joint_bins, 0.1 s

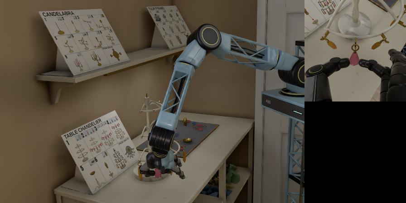R joints 6 65 27 84 -64 71 -118, 769 -2 96, -11 -58 -81, -99 16 2, 23, tips 0 -26 158, 30 102 173, 0 19 160, -30 102 172. Torso joints 653. Base. Camera 1190 1319 788, -29 -92 -26, -95 31 -5

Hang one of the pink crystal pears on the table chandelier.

128 128 128 128 128 128 128 38 128 126 128 128 128 128 128 130 128 128 128 128 128 128 128 128
